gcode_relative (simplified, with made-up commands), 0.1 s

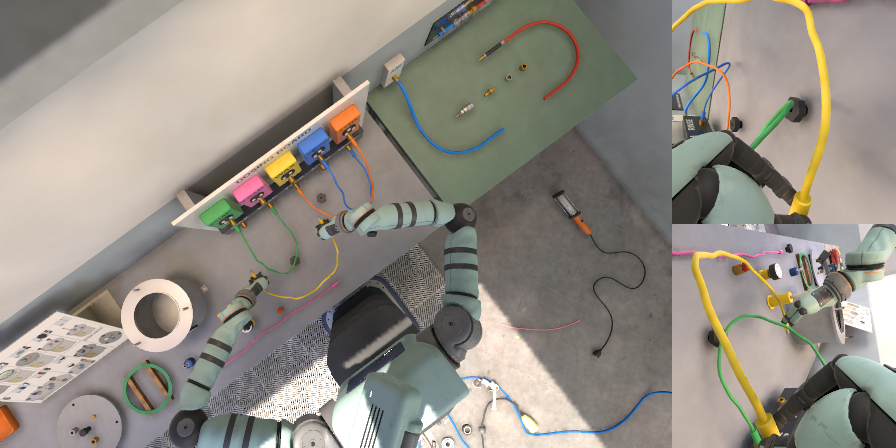R 508 -115 200, 46 0 -89, -1 100 0, 2, tips 11 29 105, 13 49 106, 6 38 52. L 506 175 99, 48 13 -87, 4 98 17, 3, tips 12 -27 104, 14 -48 105, 6 -38 53. Base. Camera 420 -119 1323, 6 -3 -100, -59 -80 -1

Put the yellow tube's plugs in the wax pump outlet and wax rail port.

T1 G91 G1 X18.1 Y-0.3 Z-0.9 A-0.2 B-0.1 C-0.9 S0.0
T1 M100 (thumb) -0.3 0.2 -1.0
T2 G91 G1 X17.2 Y-1.1 Z-2.6 A0.5 B-1.0 C0.4 S0.0
